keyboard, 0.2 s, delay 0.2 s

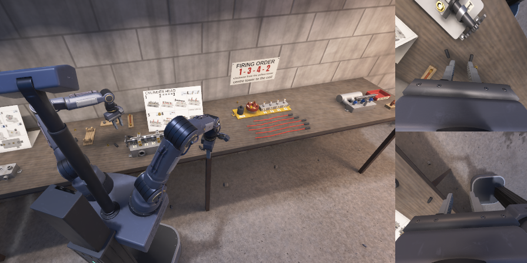R 51 852 746, 0 100 0, -27 0 -96, 40. L -530 865 1004, 4 100 -3, -62 0 -79, 30. Base. Camera 1037, -1 68 73, 100 2 0

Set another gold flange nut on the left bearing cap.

L> a41 f5 w8 q15 l1
